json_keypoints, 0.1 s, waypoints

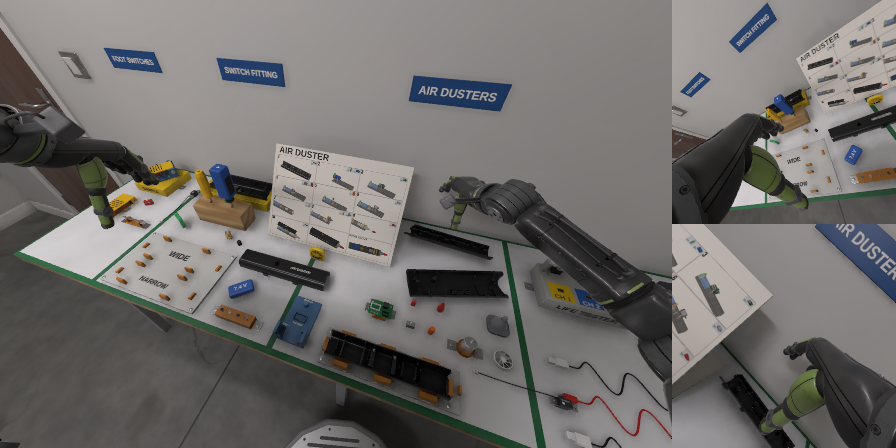R 640 -262 190, 32 0 -95, 94 8 32, 96, tips 15 -12 123, 23 106 124, 6 106 125, -10 40 66, -21 39 60. L 422 393 356, 0 0 -100, -100 0 0, 96, tips 15 12 123, 21 -106 124, 4 -106 125, -13 -107 122, -28 -104 102. Base. Camera 104 7 634, 71 5 -70, 7 -100 0
{"right": {"points": [601.0, -261.9, 303.7, 584.9, -266.2, 171.5, 694.4, -257.1, 208.7], "thumb": [15.1, -12.3, 123.0], "index": [23.3, 105.5, 124.3], "middle": [6.1, 106.3, 125.3], "ring": [-9.8, 40.4, 66.4], "little": [-21.5, 38.6, 60.2]}, "left": {"points": [421.7, 393.0, 476.1, 363.6, 392.7, 356.1, 479.6, 392.9, 356.0], "thumb": [15.0, 12.0, 123.1], "index": [21.1, -105.6, 124.2], "middle": [4.0, -106.2, 125.3], "ring": [-12.6, -106.9, 121.5], "little": [-28.2, -104.4, 102.2]}, "base": [0.0, 0.0, 0.000]}

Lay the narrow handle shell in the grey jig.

{"right": {"points": [597.8, -280.0, 279.2, 563.1, -276.6, 150.6, 676.6, -286.5, 172.0], "thumb": [14.9, -12.0, 123.1], "index": [22.6, 105.6, 124.3], "middle": [5.4, 106.3, 125.3], "ring": [-9.9, 40.6, 66.3], "little": [-21.3, 38.6, 60.1]}, "left": {"points": [421.6, 393.3, 475.7, 363.5, 393.1, 355.7, 479.5, 393.3, 355.6]}, "base": [0.1, 0.2, 0.000]}
